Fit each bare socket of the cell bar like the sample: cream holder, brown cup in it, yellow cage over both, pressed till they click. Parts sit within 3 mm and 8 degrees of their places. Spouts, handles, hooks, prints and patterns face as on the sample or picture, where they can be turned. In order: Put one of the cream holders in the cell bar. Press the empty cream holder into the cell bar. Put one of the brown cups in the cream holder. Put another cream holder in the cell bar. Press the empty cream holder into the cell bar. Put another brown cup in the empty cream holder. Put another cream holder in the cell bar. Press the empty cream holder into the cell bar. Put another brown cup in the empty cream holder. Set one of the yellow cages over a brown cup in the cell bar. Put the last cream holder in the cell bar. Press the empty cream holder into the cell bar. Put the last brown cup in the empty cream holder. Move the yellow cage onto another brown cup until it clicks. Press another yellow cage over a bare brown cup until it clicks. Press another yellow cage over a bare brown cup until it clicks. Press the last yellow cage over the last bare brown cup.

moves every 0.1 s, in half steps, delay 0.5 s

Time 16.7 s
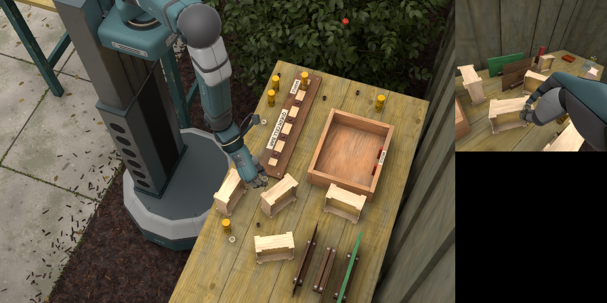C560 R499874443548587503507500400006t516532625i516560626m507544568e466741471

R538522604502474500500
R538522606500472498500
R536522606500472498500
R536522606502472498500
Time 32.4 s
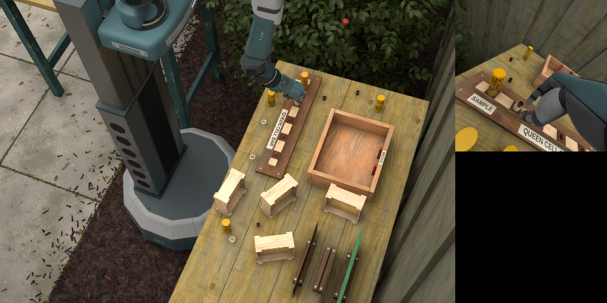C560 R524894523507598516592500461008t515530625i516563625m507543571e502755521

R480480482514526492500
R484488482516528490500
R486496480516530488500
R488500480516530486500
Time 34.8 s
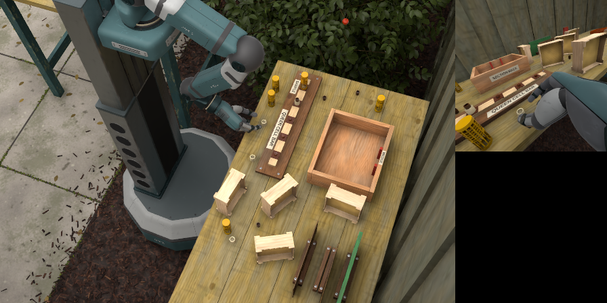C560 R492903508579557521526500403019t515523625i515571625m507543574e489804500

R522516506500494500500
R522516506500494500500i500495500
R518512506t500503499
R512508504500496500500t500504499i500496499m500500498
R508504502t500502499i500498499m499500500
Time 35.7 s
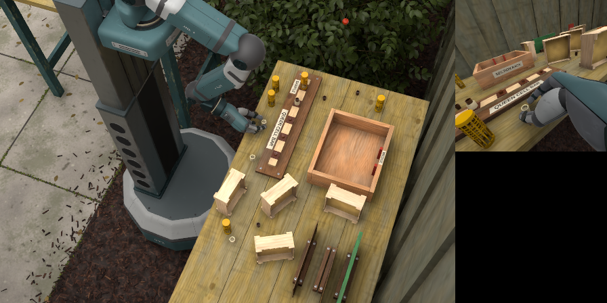C560 R497907509578557525530500405011t515529625i515566625m507543574e490805503

hold
hold
hold
R500492498m500500499
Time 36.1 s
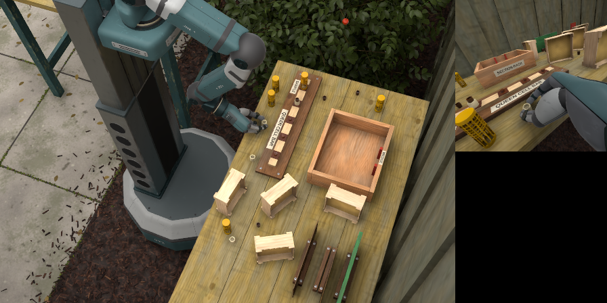C560 R498907510578557525531500405006t516532623i516563624m506543572e490806503

R502484494500502500500
R506468484500504500500
R510456470500508500500t500501500
R520456444500514500500
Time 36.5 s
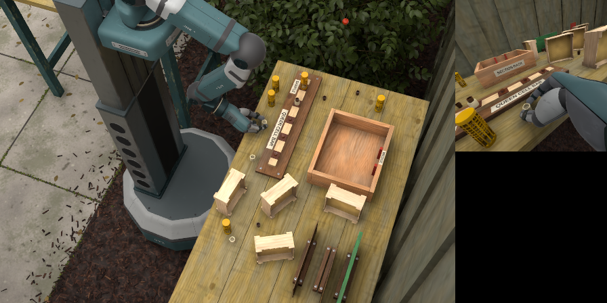C560 R498907510578557525531500405007t515532624i516563624m506543569e490805503

R528462418500518500500
R530468404500522500500
R524476404500520500500
R514494416500518500500
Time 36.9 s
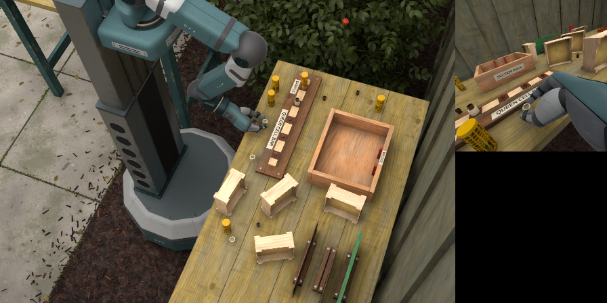C560 R499902507579557524529500404007t515532624i516563624m507543568e491802502

R506508434500514500500
R502516456500510500500
R500518476
R498512490
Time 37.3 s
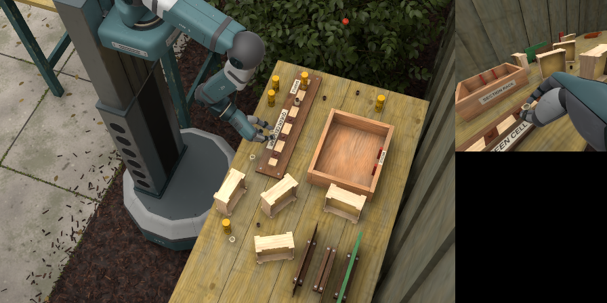C560 R505895490581557513516500401007t515532624i516563624m507543568e490790491

hold
hold
R498500500500500500500
R500502500
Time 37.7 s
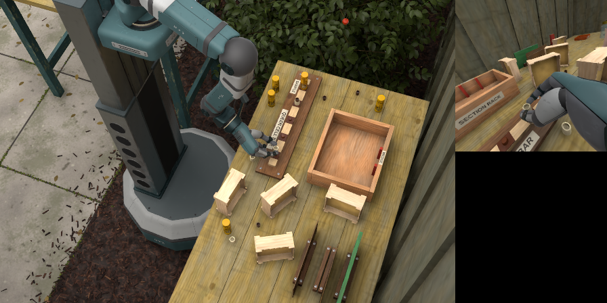C560 R506897478582557506507501400007t515532624i516563624m507543568e485786484

R500504500
R500506500
R500506498
R500506498
R500504500
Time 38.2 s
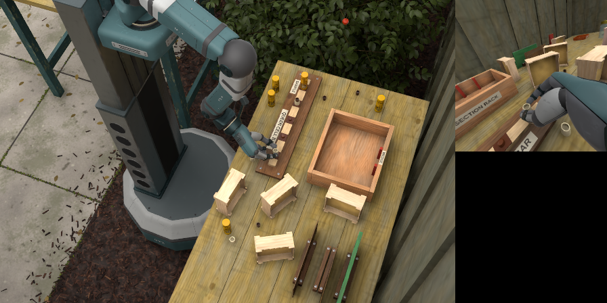C560 R506898477582557505506500400007t515532624i516563624m507543568e484787483

R500500500t500499500i500501500
R500492500t500498500i500502500
R500484500
R500478502t500497500i500501500m500500501
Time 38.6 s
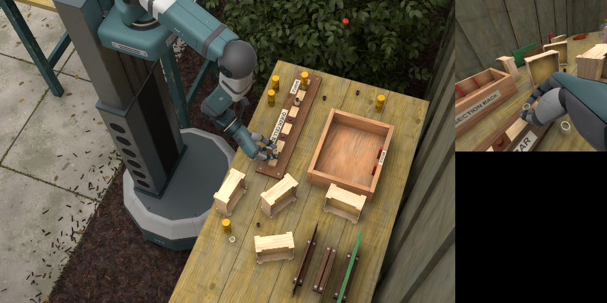C560 R506899477582557505506500400007t515532624i516563624m507543568e484789483

R498478506m500500502
R498486518500496500500t500497501i499501501
R498494528500494500500m500500502
R498504524m500500502
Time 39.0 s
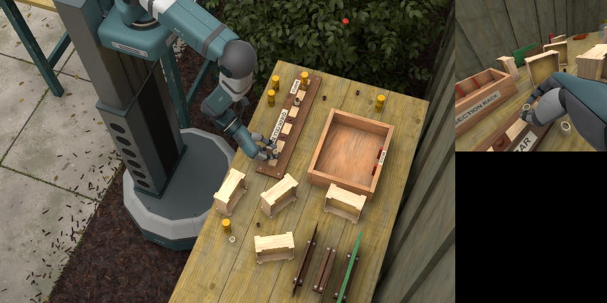C560 R506898477582557505506500400008t515531624i516564624m507543568e484788483

R500510512500498500500i500501500m500500502
R500514504m500500502
R500516502m500500502
R498520504m500500502
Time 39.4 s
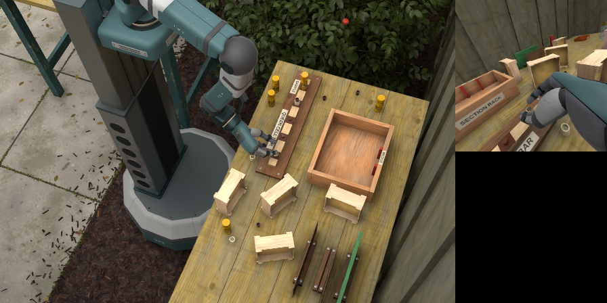C560 R506894479582557507508500400012t515528624i516566625m507543570e485785483

R498524504500500500500
R498526504
R500528504i498502501
R500528504i498502501
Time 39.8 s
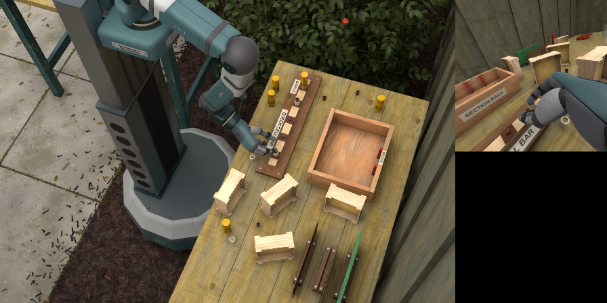C560 R506897482582557508509500400013t515527625i515567625m507543572e486787485

Ri497501500
R502524506i496502500
Ri495501500
Ri494501500
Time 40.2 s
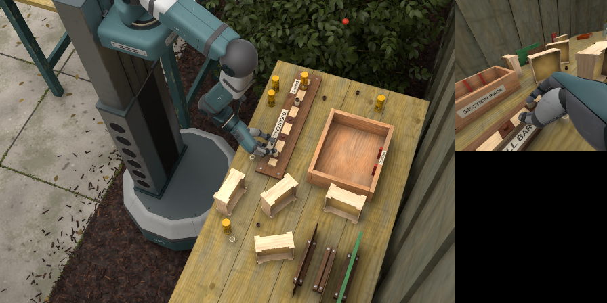C560 R505900482582556507510499400013t515527625i517566625m507543574e485791486

R504522506506498506500
Ri493502500
R502520506
R504508502508500506500
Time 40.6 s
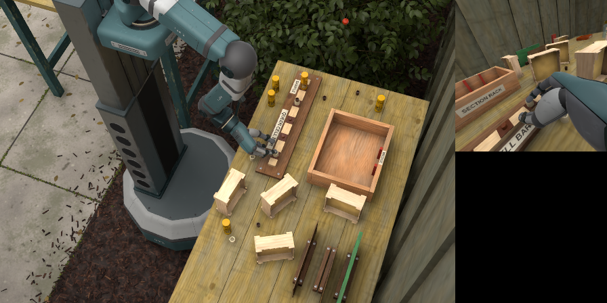C560 R505900482583555507510497400013t515527625i518566625m507543574e485793486

R504494500i494502501
R502484500i494502501
R502476498
R500482500502500500500i497500499
R500492500i500498499
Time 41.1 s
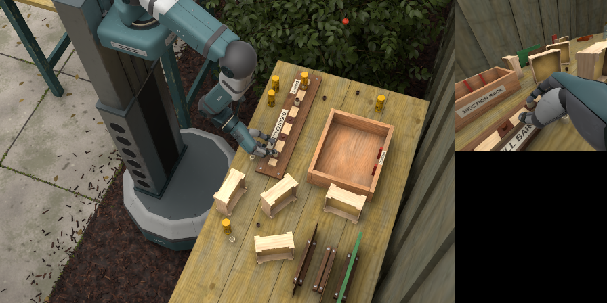C560 R505900482583556507510497401013t515527625i517566625m507543574e485793486

Ri501498499
hold
R500500498500500500500
R498494488500502502500
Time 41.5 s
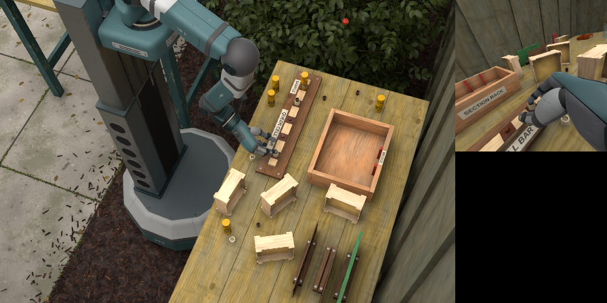C560 R506897482581557508510500400014t515527625i514569627m507543574e486788485

R494484474500506504500
R490474456500508508500
R486464440500510514500
R484454424498510522500
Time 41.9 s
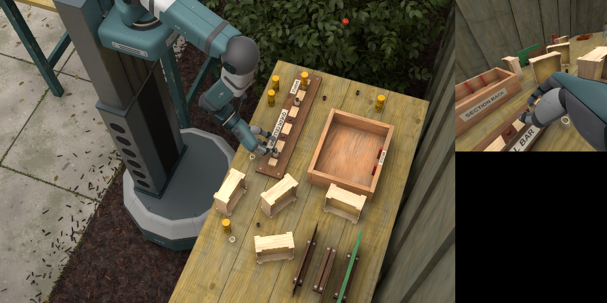C560 R506896482582557508510500400013t515527625i515567626m507543574e486787485

R482450416498506530500
R484450416500502534500
R484452422500496536500
R486458428498492536500t500499500
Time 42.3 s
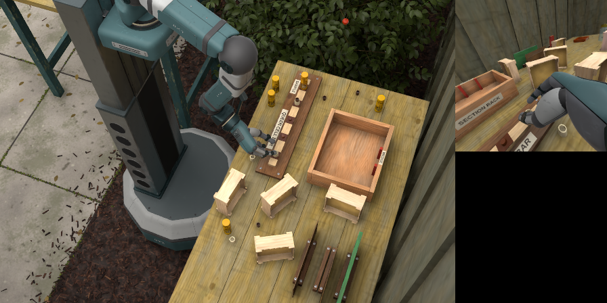C560 R505893477580560505506500400013t515527625i515567626m507543574e484782482

R486462430498488534500
R486470432498486534500
R486480432496484532500
R486490430496482532500
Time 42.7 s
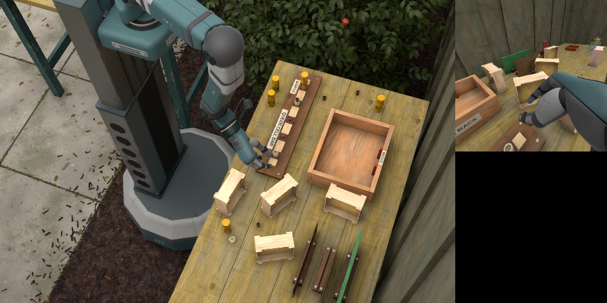C560 R501884460567574501502500400013t515527625i515567626m507543574e476761473

R486500428496480530500
R486522424494480528500
R484548424494484522500
R486576440496490516500
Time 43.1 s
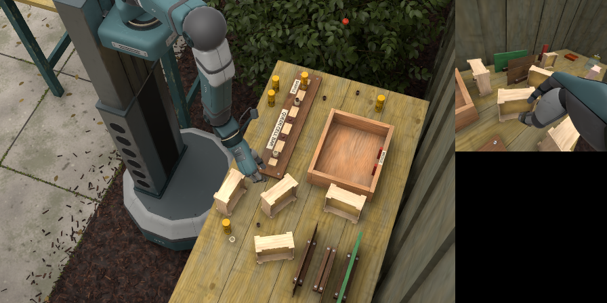C560 R497876445546589504509500400014t515526625i515567626m507543574e468743471

R488592458
R492588474498500504500
R494572480
R494552486
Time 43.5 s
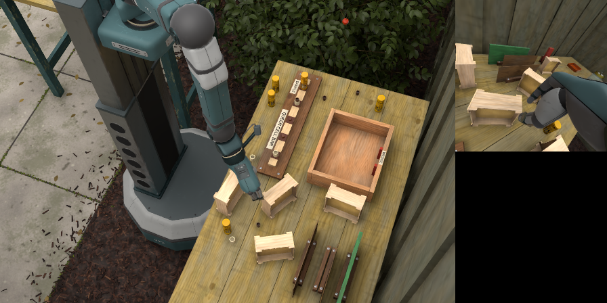C560 R494877430525597506523500403014t515526625i515567626m507543574e462741468

R496536492
R498518496
hold
hold
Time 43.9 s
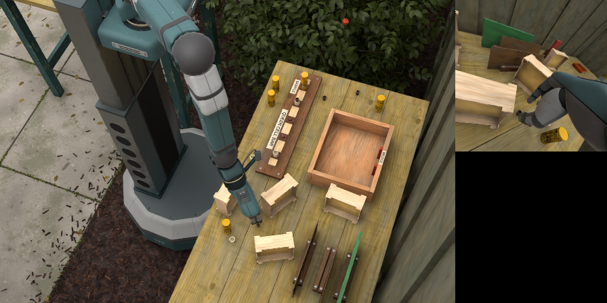C560 R492894421517598506528501404014t515526625i515567626m507543574e461757463

hold
R502506502
R504512502t500506500i500495500
R506514502500498500500t500504499i500498499
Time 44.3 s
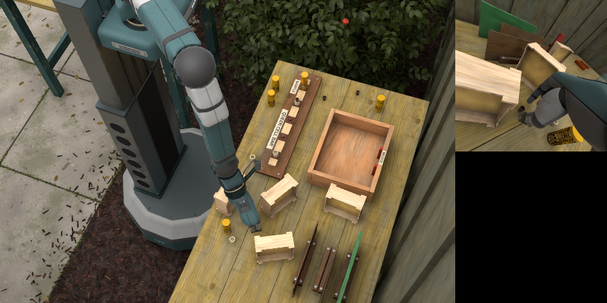C560 R491903418517598505527500404014t515526625i515567626m507543574e461766461

R506512502t500506500i500495500
R504510502t500503499
R502508502t500502500
R502504500t500502499i500498499
Rt500500501i500499500
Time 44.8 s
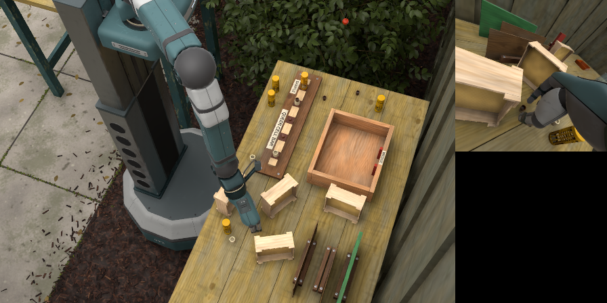C560 R491904419517598505528500404013t515527625i515566626m507543574e461767461

Rt500500501
R500500500t500504500i501497500
Rt500506500i501495500
Rt500507499i501495500
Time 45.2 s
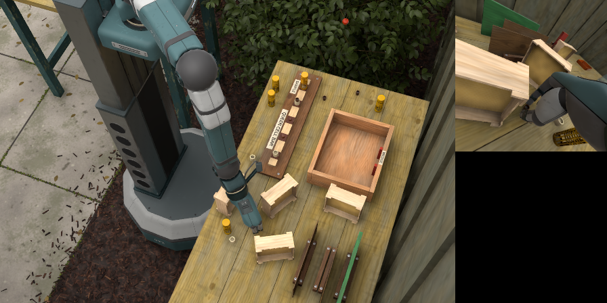C560 R492906419517598505528500404005t515532624i515562626m507543574e461769462

Rt500502499i500499499
Ri500499499m500500499
hold
Rm500500498
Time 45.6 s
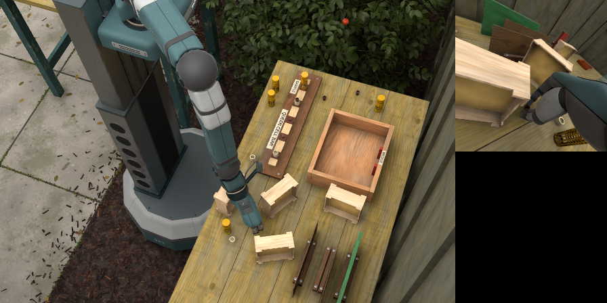C560 R492906419517598505528500404003t515534625i516560625m507543574e461770462

hold
hold
R500492500
R500482502
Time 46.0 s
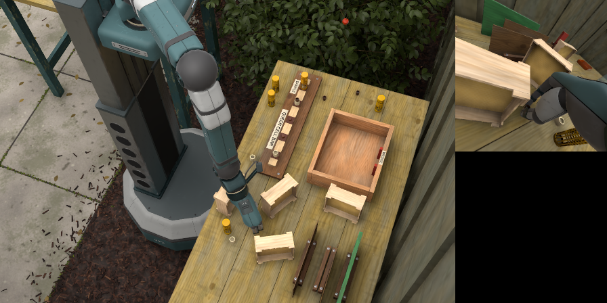C560 R492906419517598505528500404001t515535624i516559625m507543573e461770462

R500462504500498500500
R502442508
R506416514500498500500
R506400524500496500500
R510396538500492502500
